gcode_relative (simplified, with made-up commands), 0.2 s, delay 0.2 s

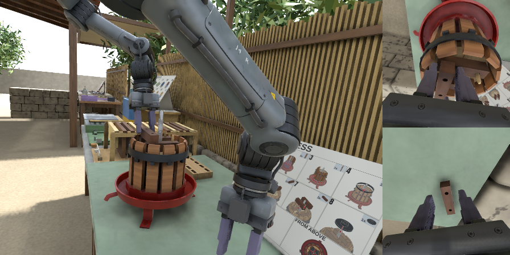R 49 -449 91, -19 5 -98, -25 -97 0, 46. L 286 -82 245, -22 -26 -94, 76 -65 0, 35. Base. Camera -334 -479 396, 92 35 -18, 37 -93 9

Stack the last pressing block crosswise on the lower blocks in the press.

T1 G91 G1 X-9.6 Y3.1 Z-6.0
T2 G91 G1 X4.2 Y5.3 Z16.0 A0.0 B0.0 C0.0 S34.3
